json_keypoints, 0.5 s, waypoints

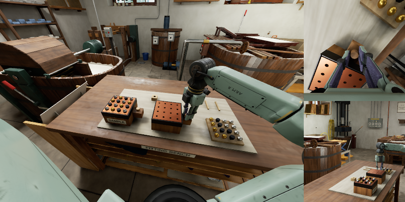R 639 67 92, 0 0 -100, -65 -76 0, 25. Base. Camera 229 43 485, 66 39 -64, 51 -86 0
{"arm": {"points": [638.7, 67.3, 211.8, 653.2, 84.0, 91.8, 624.2, 49.8, 91.9]}, "base": [0.0, 0.0, 0.000]}

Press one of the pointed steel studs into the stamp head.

{"arm": {"points": [638.6, 67.3, 233.9, 655.3, 86.7, 113.8, 622.0, 47.1, 114.0]}, "base": [0.0, -0.1, 0.000]}
